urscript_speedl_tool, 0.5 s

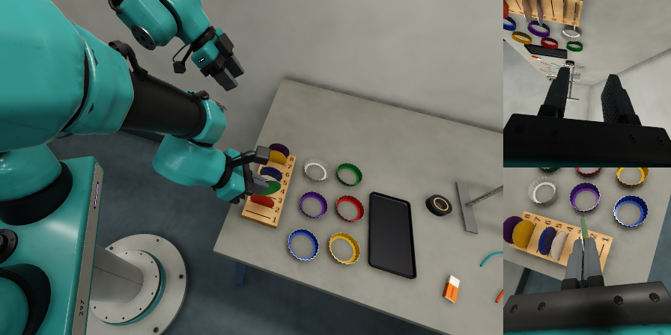R 45 458 251, 76 64 8, 13 -3 -99, 0. L -24 373 512, 62 77 -16, 27 -2 96, 42. Camera 616, 5 84 55, 100 -6 0

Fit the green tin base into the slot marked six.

speedl(in_tool([0.025, -0.004, -0.009, 0.26, 0.25, -0.29]), a=5) # right
rq_move(255) # right
speedl(in_tool([-0.011, -0.035, 0.021, 0.15, -0.09, -0.38]), a=5) # left
rq_move(142) # left
